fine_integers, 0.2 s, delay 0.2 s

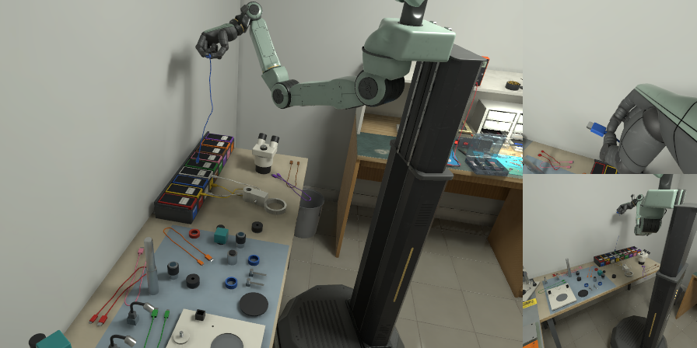R 603 -352 1345, 19 70 -69, 97 -25 1, 0, tips 23 46 128, 25 64 130, 8 53 76, -13 51 68. Base. Camera 572 1127 1745, -11 -85 -52, -99 9 6
60339,-35240,134467,-19918,-15476,-8571,0,2282,4630,12839,2514,6421,13050,845,5345,7603,-1336,5129,6792,0,0,0

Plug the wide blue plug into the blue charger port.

64843,-35545,134408,-19334,-17428,-6899,0,2373,5225,12536,2621,5839,12732,843,5347,7593,-1337,5153,6822,1,0,1
